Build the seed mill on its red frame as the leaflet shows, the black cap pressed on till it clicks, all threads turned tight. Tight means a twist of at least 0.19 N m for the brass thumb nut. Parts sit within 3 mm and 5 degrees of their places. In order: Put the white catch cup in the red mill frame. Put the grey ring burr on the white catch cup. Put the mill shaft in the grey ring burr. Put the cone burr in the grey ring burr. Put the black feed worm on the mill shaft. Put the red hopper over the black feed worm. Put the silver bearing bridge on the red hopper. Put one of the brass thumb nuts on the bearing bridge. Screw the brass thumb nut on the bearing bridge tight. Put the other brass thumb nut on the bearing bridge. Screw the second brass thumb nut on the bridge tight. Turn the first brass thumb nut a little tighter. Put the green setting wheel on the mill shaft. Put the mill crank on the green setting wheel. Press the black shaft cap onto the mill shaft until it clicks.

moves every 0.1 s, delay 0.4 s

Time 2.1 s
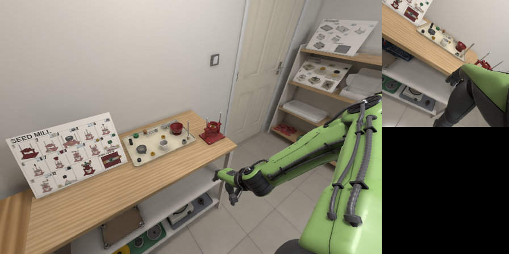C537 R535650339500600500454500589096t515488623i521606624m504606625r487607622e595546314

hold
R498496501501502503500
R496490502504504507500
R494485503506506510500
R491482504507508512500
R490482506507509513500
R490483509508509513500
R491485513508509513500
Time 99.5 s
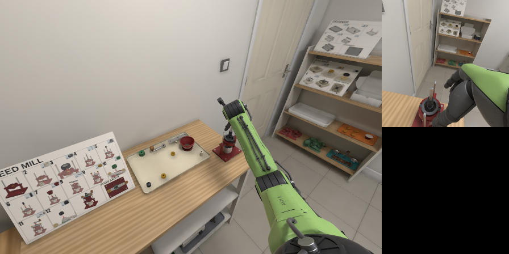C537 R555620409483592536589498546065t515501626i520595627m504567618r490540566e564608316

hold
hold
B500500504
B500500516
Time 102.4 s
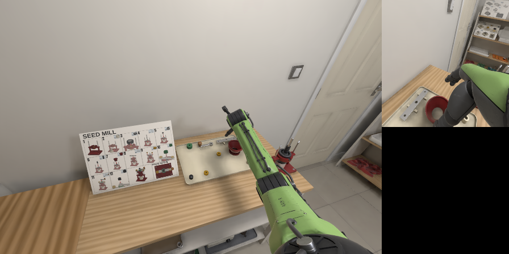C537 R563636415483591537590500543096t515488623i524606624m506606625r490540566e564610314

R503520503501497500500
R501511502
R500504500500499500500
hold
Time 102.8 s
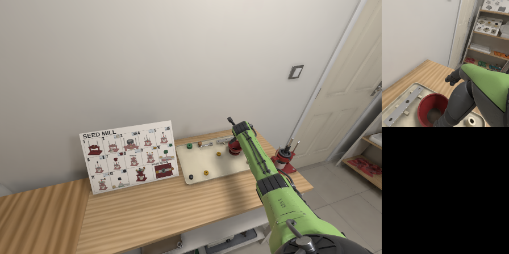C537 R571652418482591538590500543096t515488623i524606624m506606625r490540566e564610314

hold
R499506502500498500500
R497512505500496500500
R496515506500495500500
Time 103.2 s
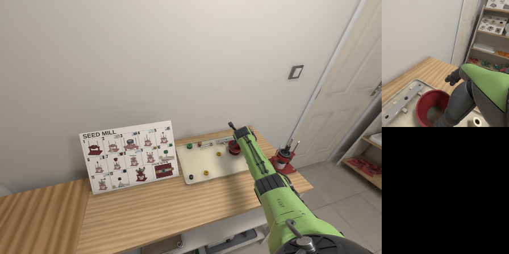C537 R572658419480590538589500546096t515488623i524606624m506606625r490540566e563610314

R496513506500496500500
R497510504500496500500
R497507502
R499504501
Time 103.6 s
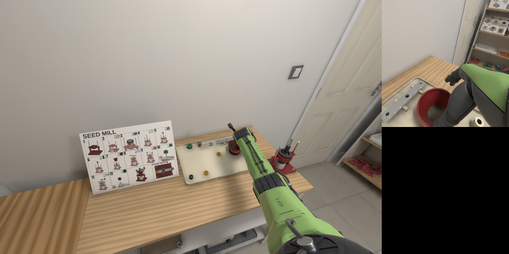C537 R571661420479591537588500548096t515488623i524606624m506606625r490540566e561610315

hold
hold
hold
Rt500510501i500495501m500495500
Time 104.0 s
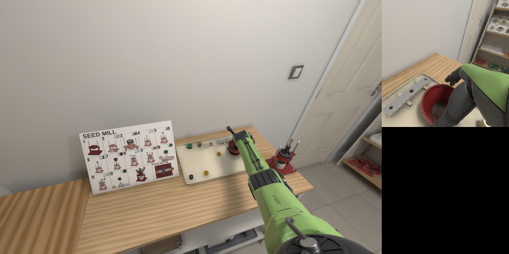C537 R570665421477591536585500553096t515488623i524606624m506606625r490540566e559609317

hold
Ri500494501m500495500
Rt500501500i500495500m500495500
Ri500495500m500495500
R500500500i500501500m500495500
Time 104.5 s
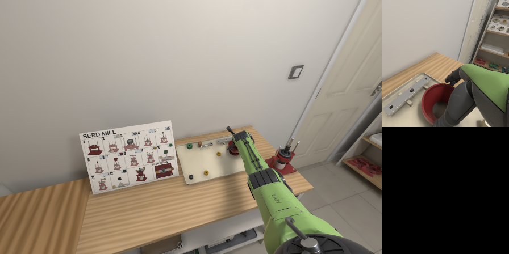C537 R570666422477590536585500553096t515493624i524603625m506604625r490540566e558608318

Rm500495500
Rt500508501i500496500m500498500
Rt500517502i500491501m500495500r500500498
Rt500524501i500488501m500490500r500500497
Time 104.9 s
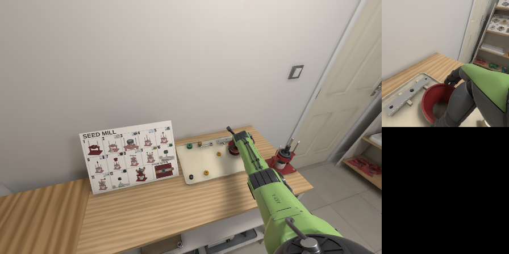C537 R570666422477590536585500553089t515494624i524598625m506598625r490540566e558608318

R500495500t500525501i499489501m500489500
R500486500500502500500i499488501m500488500r500500497
R501475499500504500500r500500497
R501468497500506500500
R502462492500508500500r500500497
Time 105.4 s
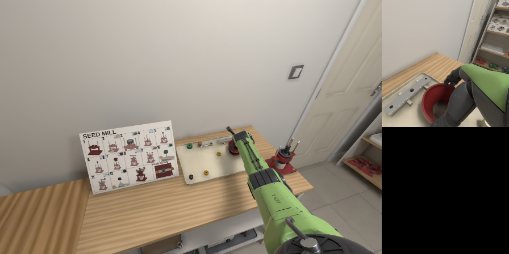C537 R570666422477591536585500553085t515497624i524597625m506597625r490540564e558609318

R504457487500511500500
R504456482500512500500t502523501r500501497
R502460479500512500500
R501466478499510500500
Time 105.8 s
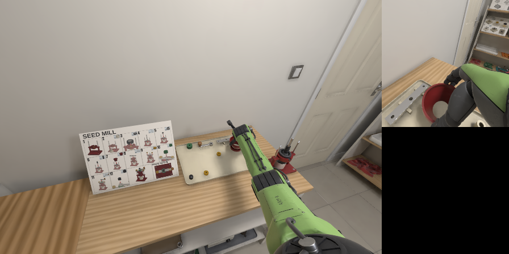C537 R570655421480591537588500547085t515497624i524597625m506597625r490540561e561609316

R500472480500509500500r500501499
R499481485500506500500
R500491493
Rr500501499
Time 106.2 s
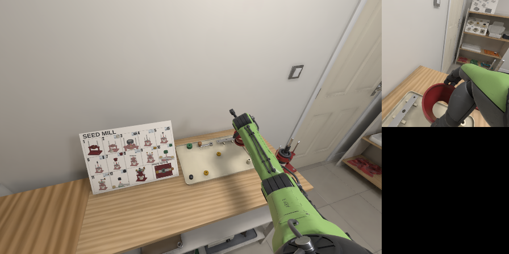C537 R572637413487590541595500531085t515497624i524597625m506597625r490541557e568609313

hold
R499499500
R508495499500503500500
R524488499499509500500
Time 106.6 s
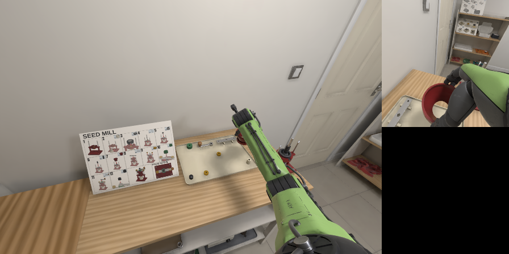C537 R573630408490590542597500524085t515497624i524597625m506597625r490542557e571608312

R538481498499513499500
R545477495499516499500
R546476492499517499500
R546475489500517500500
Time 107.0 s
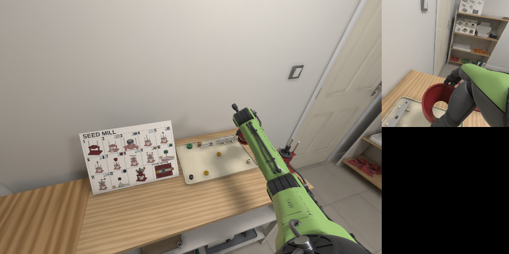C537 R575629408491591541598500521085t515497624i524597625m506597625r490543556e571608312

R546474487500518500500
R546474484500518500500
R544476482500518500500
R541479480500517500500
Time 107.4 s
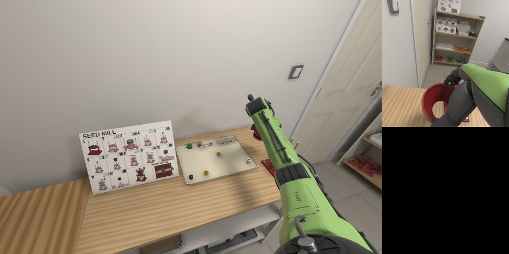C537 R594620406502591541600499498085t515497624i524597625m506597625r490543556e576600315

R535487481500516501500
R527498483500515501500
R517511488500511500500
R508524494500507500500
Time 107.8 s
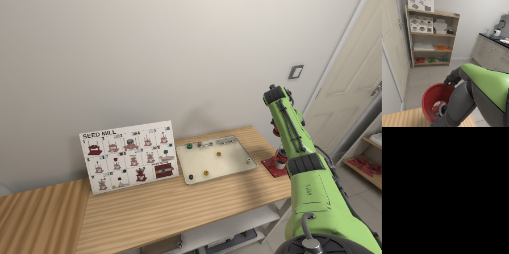C537 R614610399512591539596500471085t515497624i524597625m506597625r490543556e582591317

R501532498
R499534499500502499500
R499533499
R499531499500500500500
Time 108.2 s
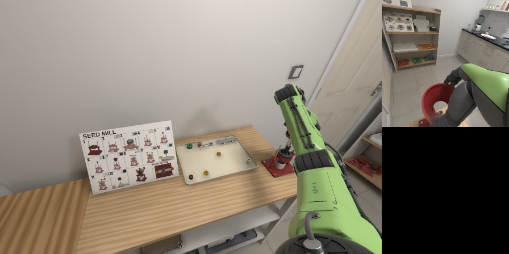C537 R625611393518591537589501454085t515497624i524597625m506597625r490543556e585587316

R499528500
R499524500500499500500
R500515500500499500500
R499506499
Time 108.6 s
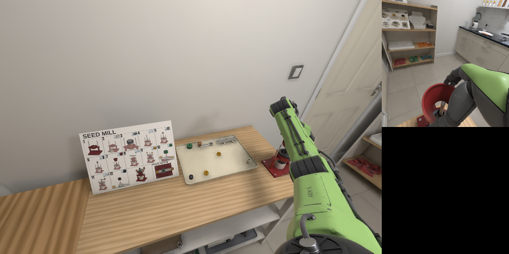C537 R625626393519591536587501451085t515497624i524597625m506597625r490543556e584592315

R499500499
Ri498487502m501489500
hold
hold
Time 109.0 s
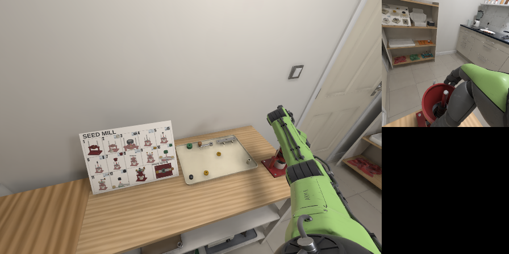C537 R625635393518591536588501452085t515497624i524597625m506597625r490543556e582595314

hold
R499500500500499500500
R498501500
R498502499500499500500
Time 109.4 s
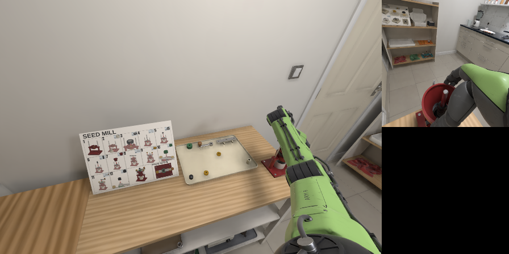C537 R625635393518591536588501452085t515497624i523597626m506597625r490543556e582595314

R499502499
R500502500500499500500
R500503500
R499503499
R499503499
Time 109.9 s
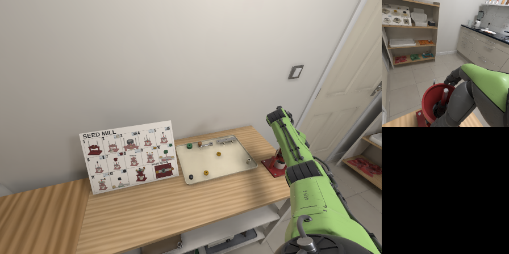C537 R625636393518592536588501453085t515497624i523597626m506597625r490543556e582596314

R500502500
R500502500500499500500
R499503500
R499503499
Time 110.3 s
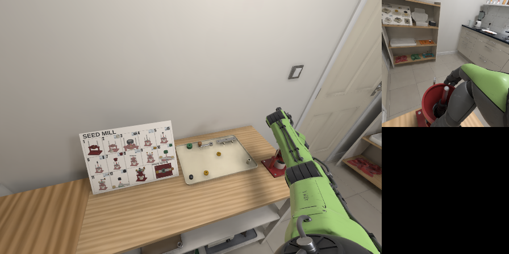C537 R625637393518592536589501454085t515497624i523597626m506597625r490543556e582596314

hold
hold
R500499500
hold
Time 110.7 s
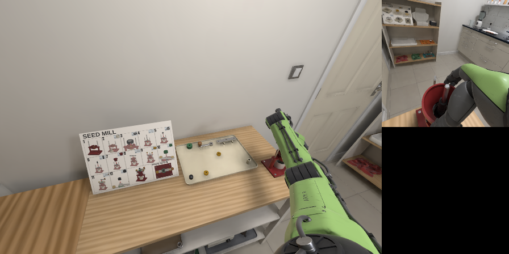C537 R624639393518592536589501454085t515497624i523597626m506597625r490543556e582597314

hold
hold
R500499500501499499500
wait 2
R500499499500500500500t501517501i499490501m500491500
Rt500506500i500497500m500497500
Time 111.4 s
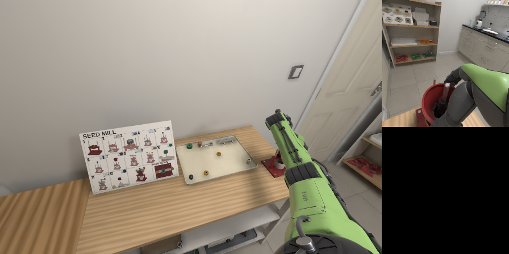C537 R625639393518592536589501455085t515497624i523597626m506597625r490543556e582597314

Rt500499500i500501500m500501500
Rt500498500i500502500m500502500
Rt500497501i500502501m500503500
Rt500497500i500504500m500504500
Rt500496499i500504499m500505500r500498504
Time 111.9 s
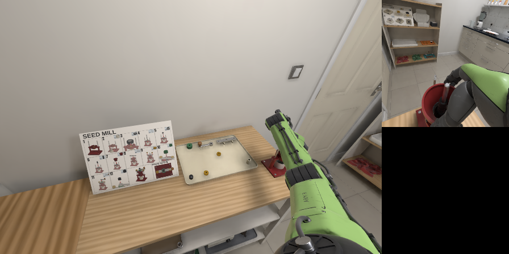C537 R625640393518591537589500455086t515496624i523597625m506597625r490543556e582597313

Rt500497499i500503499r500497506
Rr500497507
Rr500499506
hold
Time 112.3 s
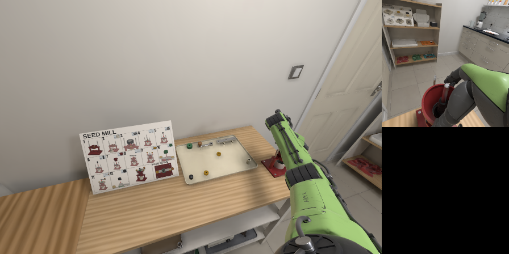C537 R625639393518591537589500455094t515492624i524602626m506601625r490543556e582597313

Rr500501503
hold
hold
hold
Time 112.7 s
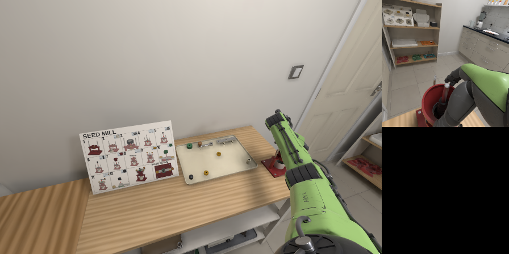C537 R625639393518591537589500455096t515489623i524604625m506604625r490540564e582597313

hold
R500498500
R500490500500501500500
R500479500500502500500
R499469500500502500500
R499462500
R500454500
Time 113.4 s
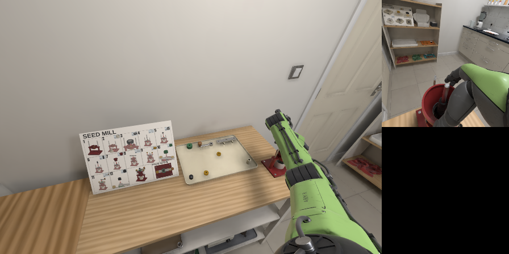C537 R625639393518591536589500455096t515489623i524604625m506604625r490540566e582597313

R498452500500498500500
R486464502498492499500
R472482505496486498500
R463500506495484498500
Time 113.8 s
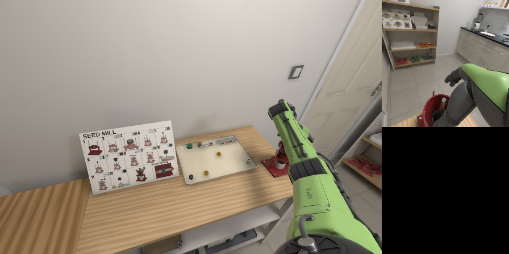C537 R625624393519591536588500453096t515489623i524604625m506604625r490540566e584593314

R459511506495483498500
R459517503495482498500
R458519500494482498500
R458520497494483498500
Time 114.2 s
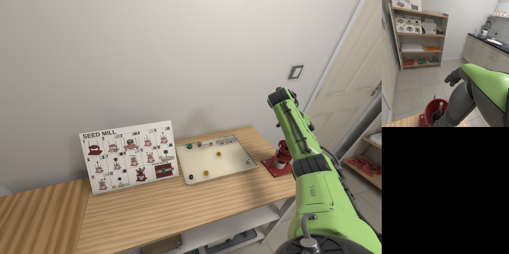C537 R617612395516592535594497466096t515489623i524604625m506604625r490540566e585590315

R457520495495483499500
R457520492495483499500
R457519489495483499500
R458520486494482499500
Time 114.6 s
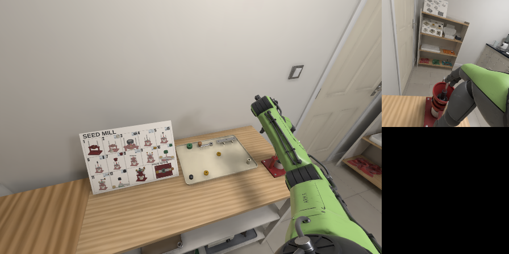C537 R599619395511594531599491492096t515489623i524604625m506604625r490540566e582598313

R458520483494482500500
R458518480495483500500
R458517478495483500500
R459517475495482501500
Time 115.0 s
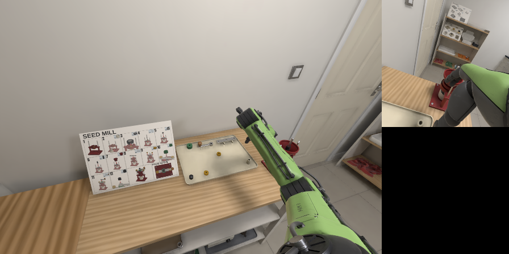C537 R580628390505596526598490518096t515489623i524604625m506604625r490540566e579607308

R460517471495482501500
R461515468495483501500
R463513467495483501500
R466510467496484501500
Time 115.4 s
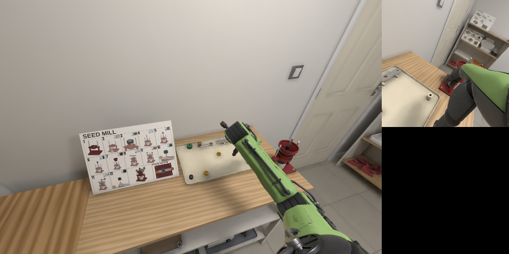C537 R563636381500598519589491544096t515489623i524604625m506604625r490540566e577615301

R470508468497486502500
R476506472497488502500
R481504476498490501500
R488502486499494501500
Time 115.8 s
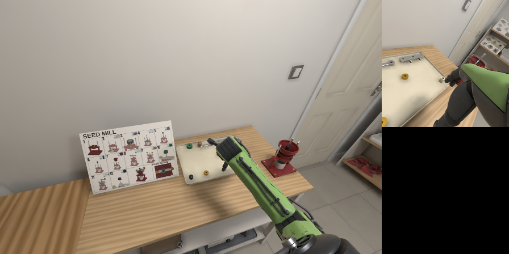C537 R547642367495599512575496566096t515489623i524604625m506604625r490540566e574623292

hold
R498501500
hold
hold
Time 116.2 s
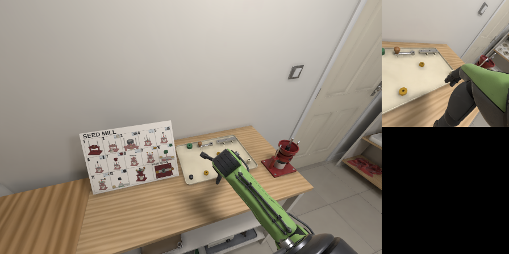C537 R538644355492599508563499578096t515489623i524604625m506604625r490540566e573628284

hold
B500500502
B500500506
B500500513
B500500521
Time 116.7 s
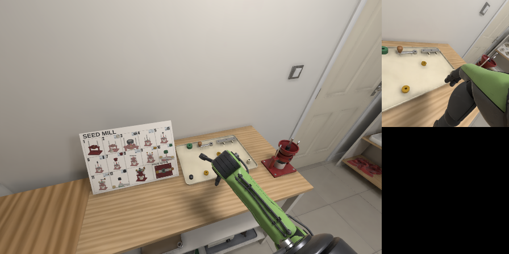C537 R537644355491599507563500578096t515489623i524604625m506604625r490540566e572629283

B500500528
B500500534
R499500500 B500500540
B500500546
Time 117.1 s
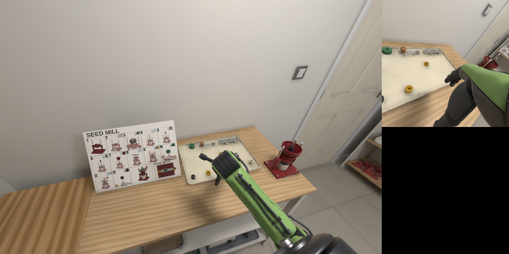C537 R537644355491599507563500578096t515489623i524604625m506604625r490540566e573629283

B500500553
B500500558
B500500563
R499500500 B500500567
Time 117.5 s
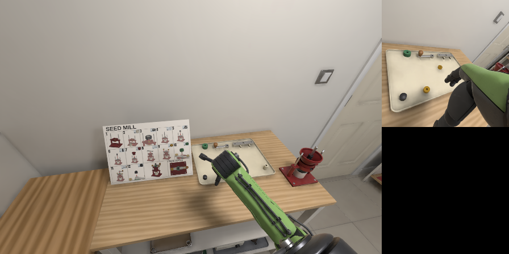C537 R537644355491599507563500578096t515489623i524604625m506604625r490540566e573629282

B500500571
R499500500500499500500 B500500575
B500500578
R499499500 B500500581
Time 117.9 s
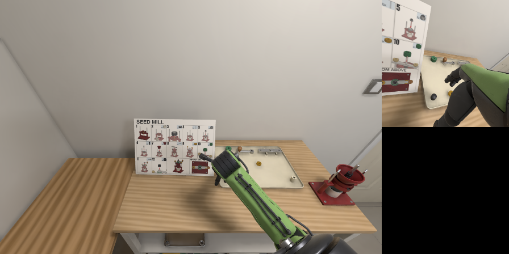C537 R537644355491599507563500578096t515489623i524604625m506604625r490540566e574629282

B500500583
B500500584
B500500585
B500500586
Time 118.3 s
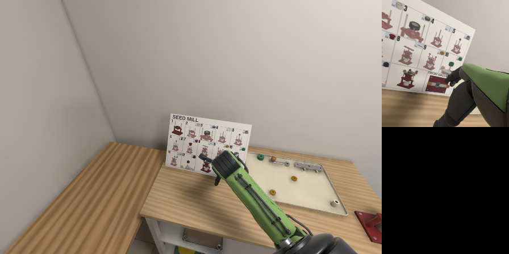C537 R537644355491599507562500579096t515489623i524604625m506604625r490540566e574629281

B500500585
B500500584
B500500583
B500500580
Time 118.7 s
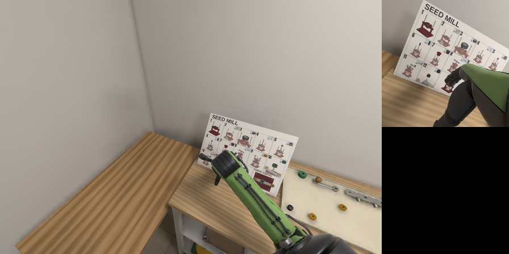C537 R537644355491599507562500579096t515489623i524604625m506604625r490540566e574629281

B500500578
B500500575
B500500572
B500500567
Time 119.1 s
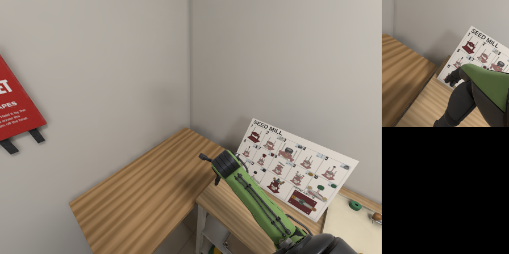C537 R537644355491599507562500579096t515489623i524604625m506604625r490540566e574629281

B500500562
B500500557
B500500552
B500500546
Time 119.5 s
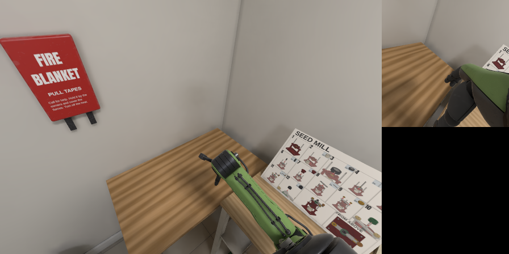C537 R537644355491599507562500579096t515489623i524604625m506604625r490540566e574629282

R500500500500501500500 B500500539
B500500533
R501500499 B500500526
B500500520
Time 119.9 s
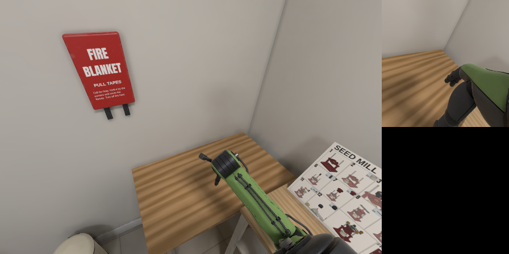C537 R537644355491599507562500579096t515489623i524604625m506604625r490540566e573629282

B500500513
R500500500
B496500501
B487500500
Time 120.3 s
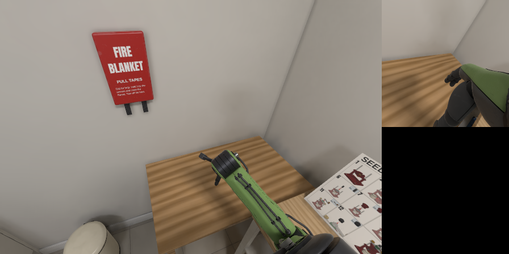C537 R537644355491599507563500578096t515489623i524604625m506604625r490540566e573629283

B476500500
B466500499
B457500499
B449500500
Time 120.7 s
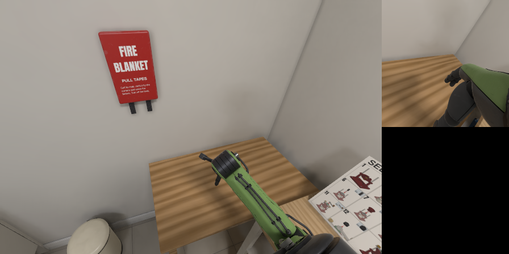C538 R537644355492599507563500578096t515489623i524604625m506604625r490540566e573629283

B442500500
B437500500
B434500500
B432500500
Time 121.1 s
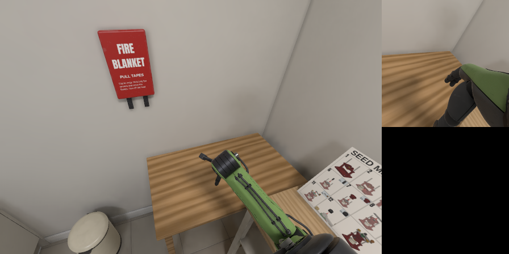C537 R537644355491599507563500578096t515489623i524604625m506604625r490540566e571629286

B432500500
B434500501
B438500501
B444500500
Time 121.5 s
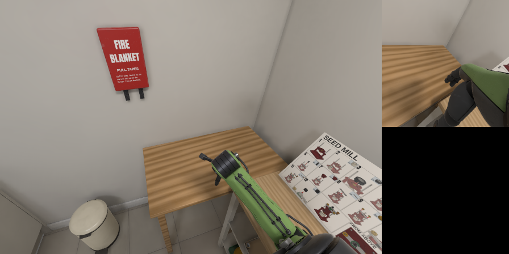C537 R537644355491599507563500578096t515489623i524604625m506604625r490540566e571629287

B451500500
B458500500
B467500500
B478500500
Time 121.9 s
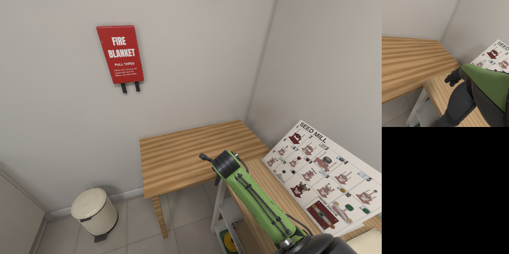C537 R537644355491599507563500578096t515489623i524604625m506604625r490540566e571629287

B489500500
B497500498
B501500492
B501500483
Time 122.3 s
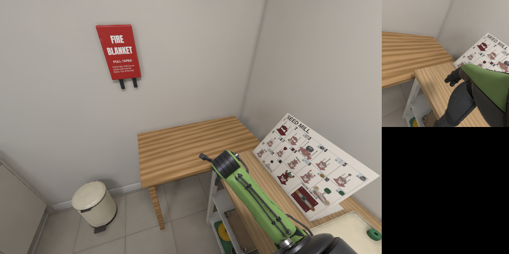C537 R537644355491599507563500578096t515489623i524604625m506604625r490540566e571629285

B500500473
R502499498 B500500465
B500500457
B500500451
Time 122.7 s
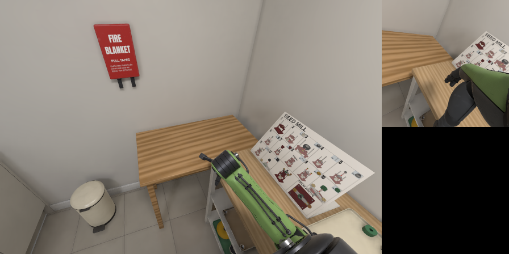C537 R537644355491599507563500578096t515489623i524604625m506604625r490540566e572629283

B500500444
B500500438
R501500499 B500500432
B500500428
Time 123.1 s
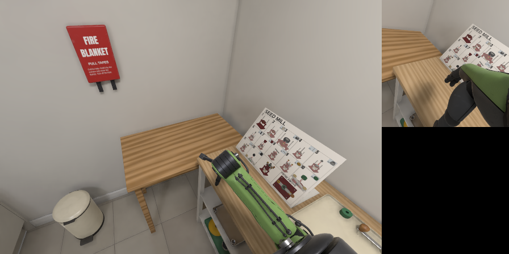C537 R537644355492599507563500578096t515489623i524604625m506604625r490540566e571629285

B500500424
B500500420
B500500418
B500500417
